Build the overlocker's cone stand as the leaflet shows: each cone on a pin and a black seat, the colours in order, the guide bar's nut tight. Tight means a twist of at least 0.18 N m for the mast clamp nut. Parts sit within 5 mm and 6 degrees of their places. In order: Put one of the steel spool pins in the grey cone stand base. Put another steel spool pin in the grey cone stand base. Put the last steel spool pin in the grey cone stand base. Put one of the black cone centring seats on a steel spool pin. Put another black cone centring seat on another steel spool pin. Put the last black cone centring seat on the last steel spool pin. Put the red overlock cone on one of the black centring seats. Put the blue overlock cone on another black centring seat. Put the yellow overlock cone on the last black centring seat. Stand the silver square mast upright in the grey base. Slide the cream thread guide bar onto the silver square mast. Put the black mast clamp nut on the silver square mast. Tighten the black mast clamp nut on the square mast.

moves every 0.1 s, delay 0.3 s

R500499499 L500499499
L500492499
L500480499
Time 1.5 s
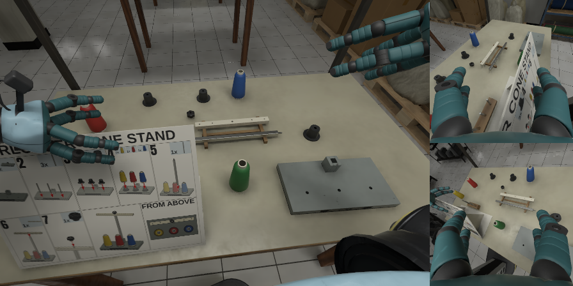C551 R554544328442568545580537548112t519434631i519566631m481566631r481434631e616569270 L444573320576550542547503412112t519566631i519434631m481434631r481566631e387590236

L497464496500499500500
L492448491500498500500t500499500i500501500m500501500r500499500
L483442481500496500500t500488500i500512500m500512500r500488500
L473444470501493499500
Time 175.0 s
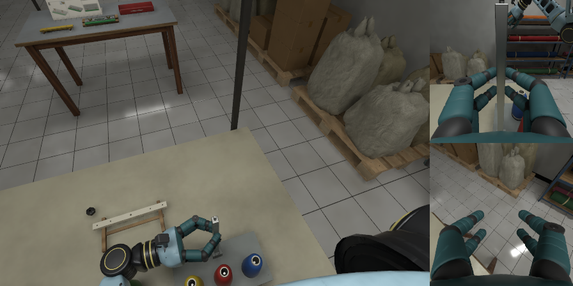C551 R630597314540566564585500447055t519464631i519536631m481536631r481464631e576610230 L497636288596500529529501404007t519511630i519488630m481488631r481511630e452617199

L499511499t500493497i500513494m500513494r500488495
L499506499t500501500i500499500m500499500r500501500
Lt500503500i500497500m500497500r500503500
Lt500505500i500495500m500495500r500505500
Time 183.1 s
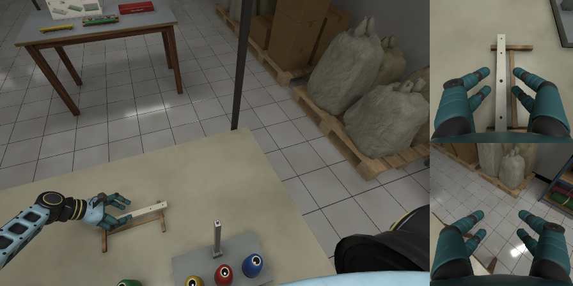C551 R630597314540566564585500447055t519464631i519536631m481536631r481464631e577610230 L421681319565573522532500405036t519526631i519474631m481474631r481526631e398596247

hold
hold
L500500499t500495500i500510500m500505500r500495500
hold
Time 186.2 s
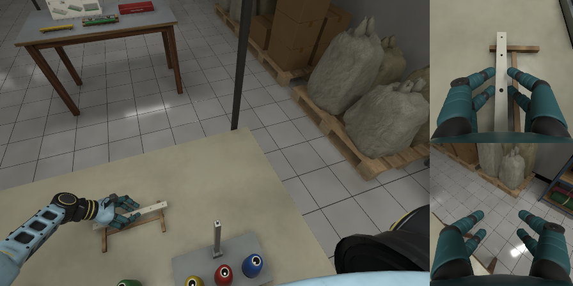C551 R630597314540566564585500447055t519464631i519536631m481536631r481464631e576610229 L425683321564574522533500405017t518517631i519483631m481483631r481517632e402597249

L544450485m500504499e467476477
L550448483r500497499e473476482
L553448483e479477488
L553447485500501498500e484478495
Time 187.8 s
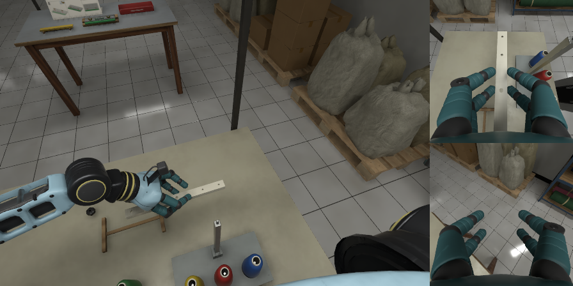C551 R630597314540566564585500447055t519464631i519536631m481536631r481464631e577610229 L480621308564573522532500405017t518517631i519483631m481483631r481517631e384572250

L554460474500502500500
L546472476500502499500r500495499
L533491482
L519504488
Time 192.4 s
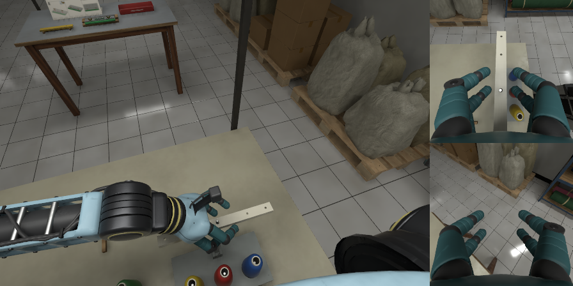C551 R630597314540566564585500447055t519464631i519536631m481536631r481464631e576610229 L502613289564575519529500404036t518526631i519474631m481474631r481526631e392572260

L445497530497490500500
L439506534496488500500
L437511534496487500500e478492466
L436517532497486500500
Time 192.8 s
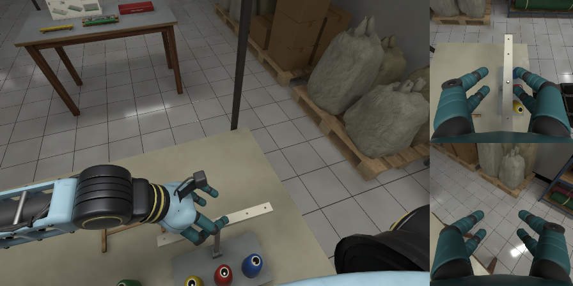C551 R630597314540566564585500447055t519464631i519536631m481536631r481464631e576610230 L492606294562575521534498406043t519530631i519471631m481471631r481529631e385567254

L436522529497485500500
L437528525498484500500
L438533520498482500500
L439538516499481500500
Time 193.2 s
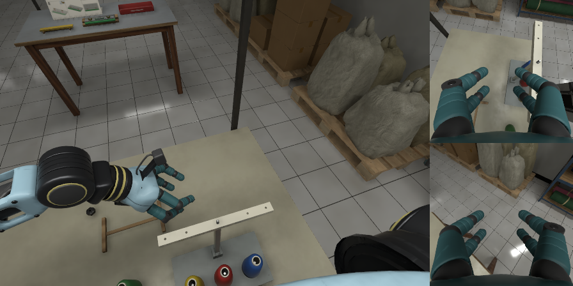C551 R630597314540566564585500447055t519464631i519536631m481536631r481464631e577610230 L473609305559576526547494412043t519530631i519471631m481471631r481530631e379566243

L441542512499480500500
L442545510499481500500
L443546508499480500500
L443547508500480500500e498505482
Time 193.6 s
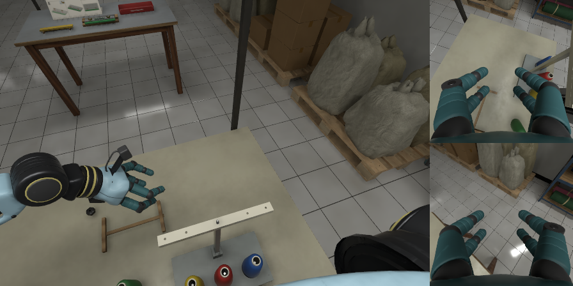C551 R630597314540566564585500447055t519464631i519536631m481536631r481464631e577610230 L454620313554576535563491423043t519530631i519471631m481471631r481530631e376567233

L443547507500480500500e499505486
L443546507500480500500
L443546506499479501500
L443545505499479502500
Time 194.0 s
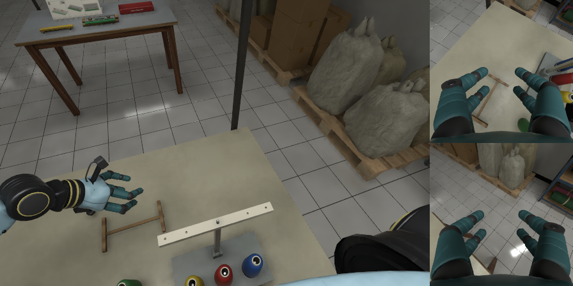C551 R630597314540566564585500447055t519464631i519536631m481536631r481464631e577610230 L435634316546576545577490438043t519530631i519471631m481471631r481530631e375569227

L442545504499478503500
L442544502499477504500
L442544501498477505500
L442543500498477506500
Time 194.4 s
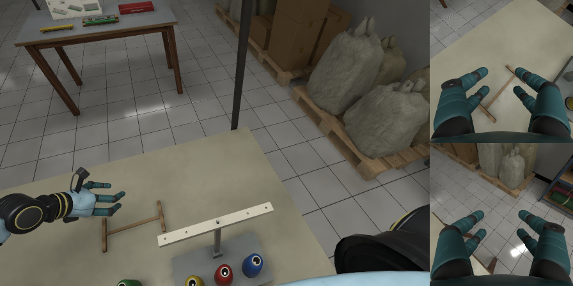C551 R630597314540566564585500447055t519464631i519536631m481536631r481464631e577610230 L417649319535577553589490456043t518530631i519471631m481471631r481530631e376572225

L442543500498476506500
L445543502498477506500
L450542504498479506500
L463538508498484505500e515522520
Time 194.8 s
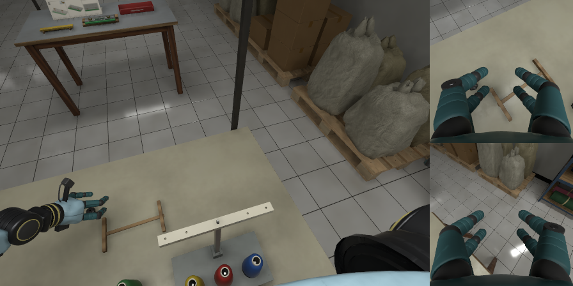C551 R630597314540566564585500447055t519464631i519536631m481536631r481464631e577610230 L398663320518579558598494479043t518530631i519471631m481471631r481530631e378577226

L478532511
L490521510
hold
hold
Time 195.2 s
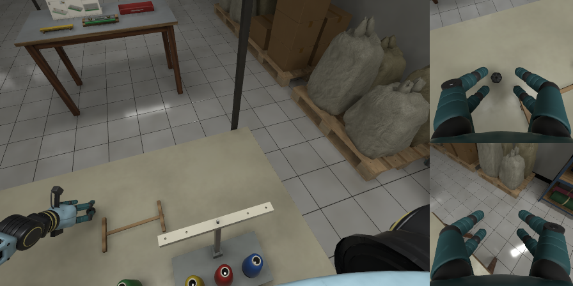C551 R630597314540566564585500447055t519464631i519536631m481536631r481464631e577610230 L383676321501581558600499500043t518530631i519471631m481471631r481530631e382584231

L500500501
hold
hold
hold
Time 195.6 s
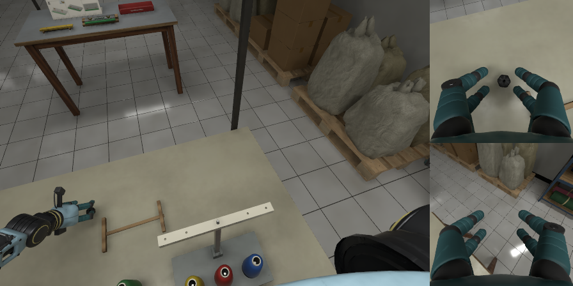C551 R630597314540566564585500447055t519464631i519536631m481536631r481464631e577610229 L381680323499581558600500502043t518530631i519471631m481471631r481530631e383586233

hold
hold
L502499499
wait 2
L501500500
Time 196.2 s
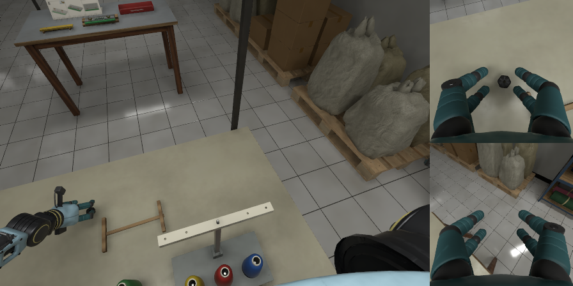C551 R630597314540566564585500447055t519464631i519536631m481536631r481464631e577610230 L381680324499581558600500503043t518530631i519471631m481471631r481530631e384586233

hold
hold
hold
L502507503
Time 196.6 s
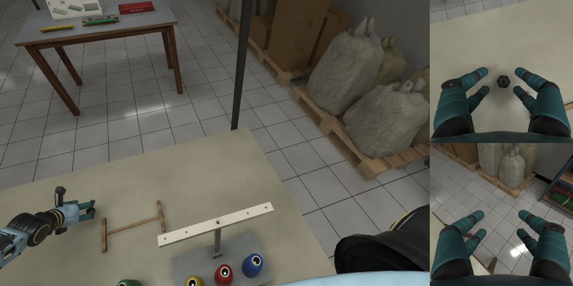C551 R630597314540566564585500447055t519464631i519536631m481536631r481464631e577610230 L382680324499581558600500503043t519530631i519471631m481471631r481530631e384586234

L504514508501499500500
L505520511
L503520511
L501514508
L500507504
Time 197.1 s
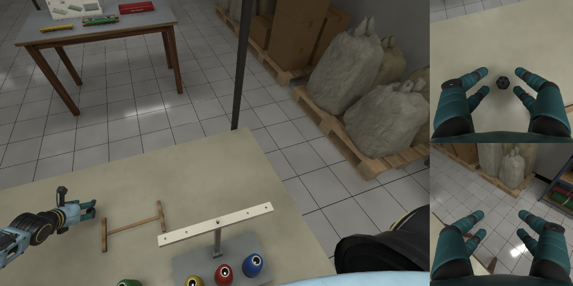C551 R630596314540566564585500447055t519464631i519536631m481536631r481464631e577610230 L383684326499581558600500503043t518530631i519471631m481471631r481530631e386588237

hold
Lt500494500i500506500m500505500r500495500
Lt500496500i500503500m500503500r500497500
Lt500491498i500513497m500513498r500487498
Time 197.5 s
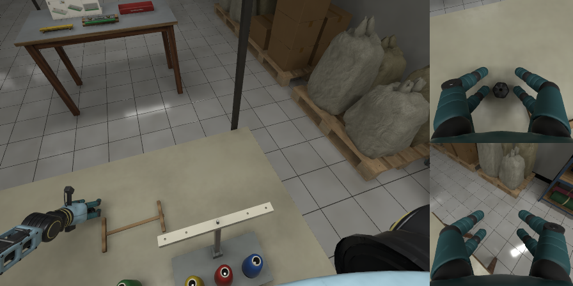C551 R630597314540566564585500447055t519464631i519536631m481536631r481464631e577610229 L383687328498581559600500503043t519530631i519471631m481471631r481530631e389590240

Lt500495500i500504500m500503500r500496500
Lt500495500i500504500m500504500r500496500
Lt500497501i500502501m500498501r500502501
Lt500498500i500502500m500502500r500498500
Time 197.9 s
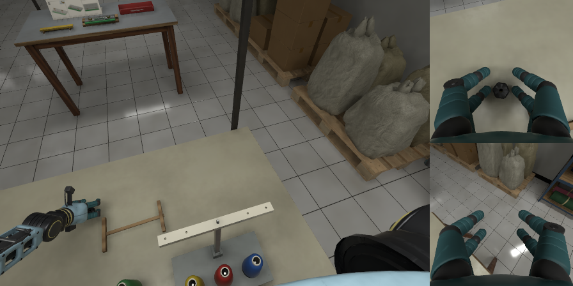C551 R630597314540566564585500447055t519464631i519536631m481536631r481464631e577610230 L383688328498581559600500503026t519522630i519479630m481478630r481522630e389590240

Lt500487495i500519493m500520493r500480493
Lt500478489i500533483m500534483r500465483
Lt500479490i500531483m500534482r500466482
Lt500492497i500513493m500528487r500472487
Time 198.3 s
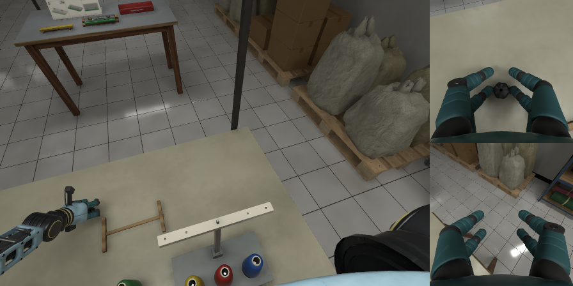C551 R630597314540566564585500447055t519464631i519536631m481536631r481464631e577610230 L383688328498581559600500503022t519519631i519481630m481478631r481522631e389590240

Lt500511505i500485506m500501501r500499501
Lt500512505
Li500486506m500502502r500498501
Lr500496501
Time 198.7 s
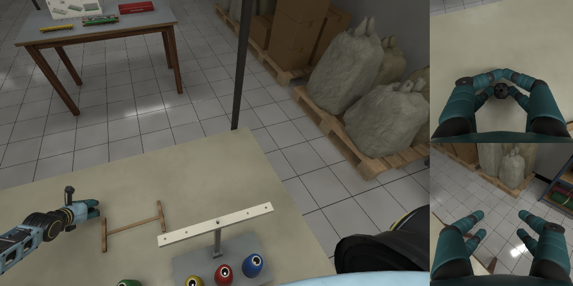C551 R630597314540566564585500447055t519464631i519536631m481536631r481464631e577610230 L383688328498581559600500503000t519508627i519496625m481481630r481519630e389590240

Lt500501500i500497501m500504500r500495500
Lt500499500i500499500m500505499
Lt500499500r500495499
Lr500494498
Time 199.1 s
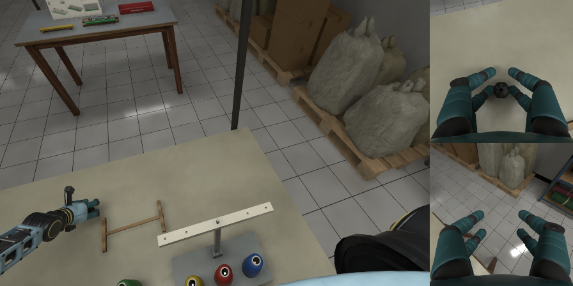C551 R630597314540566564585500447055t519464631i519536631m481536631r481464631e577610230 L383687328498581559600500503020t518519631i519482631m481479632r481521632e389590240

L500498499m500506498
L503489498500501500500
L507477497500503500500m500507497r500493497
L522467491500509500500
L538462485500515500500m500508497
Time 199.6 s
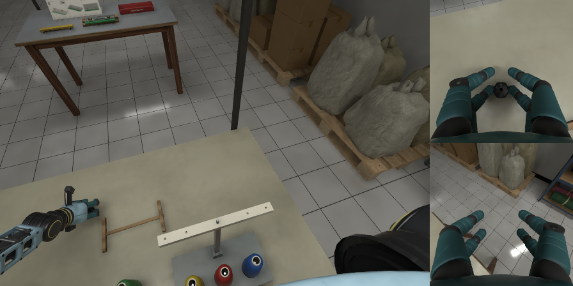C551 R630597314540566564585500447055t519464631i519536631m481536631r481464631e577610230 L383687328498581558600500503020t518518631i519482631m481480632r481520632e389590240

L551460480500521500500r500492497
L558458479500524500500e481474480
L560457479500526499500m500508498e483472485
L561455480500527499500m500509497r500491497e485472489
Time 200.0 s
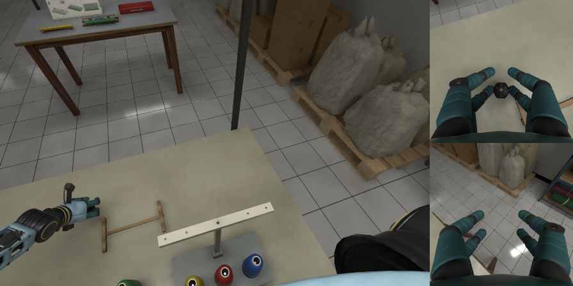C551 R630596314540566564585500447055t519464631i519536631m481536631r481464631e577610230 L392676324505581558600500491020t518518631i519482631m481480631r481520631e383585232

L560455481500527499500
L560454481499527499500r500490497
L559453482499527499500m500510497
L559452482499527499500
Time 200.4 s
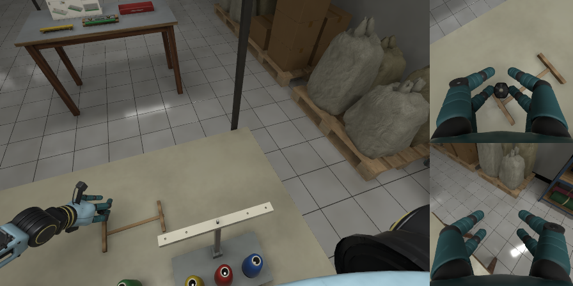C551 R630597314540566564585500447055t519464631i519536631m481536631r481464631e577610230 L413661318522581554592501461020t518518631i519482631m481480631r481520631e378577228

L559452483500527499500r500489497
L559452482500527499500m500511497
L559452483499528499500
L559452483499528499500r500488497e501488519
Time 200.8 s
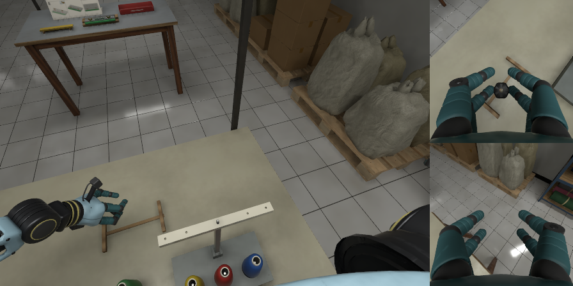C551 R630597314540566564585500447055t519464631i519536631m481536631r481464631e577610230 L429648313534581547580501440020t518518631i519482631m481480631r481520631e376571227

L559452483499528499500m500512497
L560452483500527499500
L559452483500527499500r500487496
L559452482500527499500
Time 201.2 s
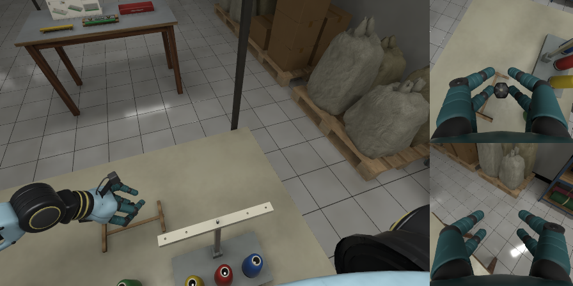C551 R630597314540566564585500447055t519464631i519536631m481536631r481464631e577610230 L447633308546582535559500419020t518518631i519482631m481480631r481520632e375568231

L559453482499527500500m500513496
L560453481499525500500
L561456478499521500500r500486495e520488545
L561459474500517499500m500514495e523488543
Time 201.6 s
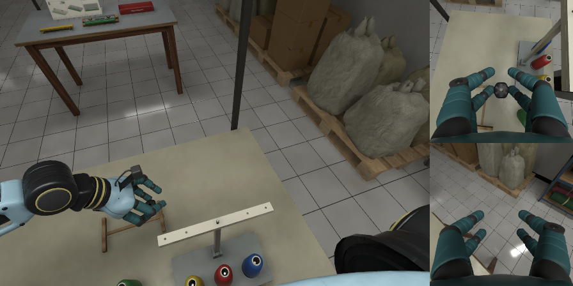C551 R630597314540566564585500447055t519464631i519536631m481536631r481464631e577610230 L465618303554581520534501406020t518518631i519482631m481480632r481520632e378565241

L560464471500512499500e525488541
L556470470500508499500r500485495e527490538
L544487474500505499500e523495529
L529503482
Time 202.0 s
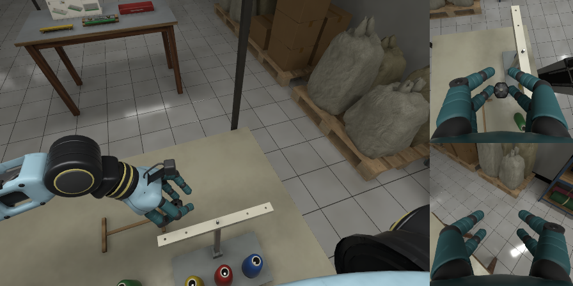C551 R630597314540566564585500447055t519464631i519536631m481536631r481464631e576610229 L484605295557582509515500401020t518518631i519482631m481480632r481520632e385562255

L515510489m500515494r500485494
Lr500484494
hold
hold
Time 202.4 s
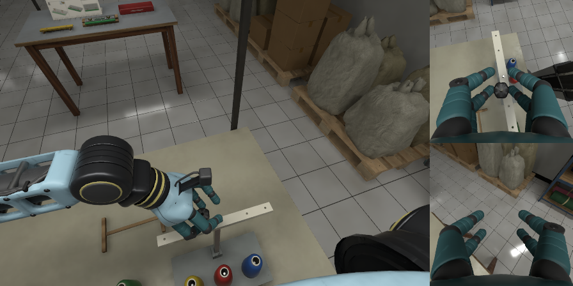C551 R630597314540566564585500447055t519464631i519536631m481536631r481464631e576610229 L496603289558582506510500401020t518518631i519482631m481481632r481520632e391561263

Lm500516494
hold
Lr500483493
hold
Lm500517494
Lr500483493
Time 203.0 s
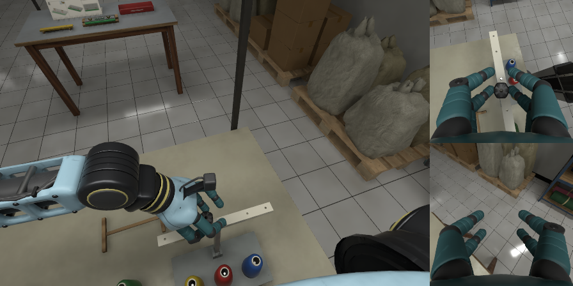C551 R630597314540566564585500447055t519464631i519536631m481536631r481464631e576610229 L496604288558581506510500401020t518518631i519482631m481481631r481519632e391562263

hold
Lr500482493
Lm500518493
L498499498
hold
Lr500481493
Lm500519493
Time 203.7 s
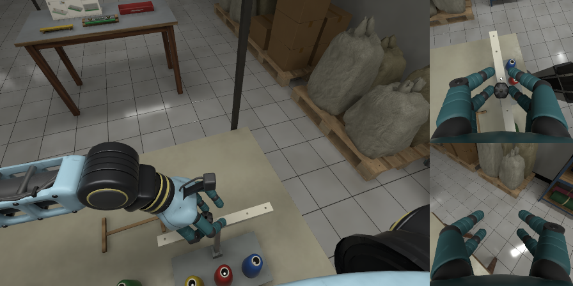C551 R630597314540566564585500447055t519464631i519536631m481536631r481464631e576610229 L496604288558581506510500401020t519518631i519482631m481481631r481519631e391562263

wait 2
L506501499
L512502500m500520493r500480493
L517502500
L518502500m500520492
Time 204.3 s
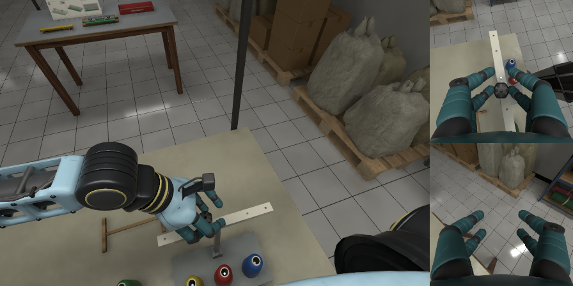C551 R630597314540566564585500447055t519464631i519536631m481536631r481464631e576610229 L496604288558581506510500401020t518518631i519482631m481481631r481519631e391562263

L513505500
L507507500500500500500m500520492r500479492
L502506499m500521492
hold
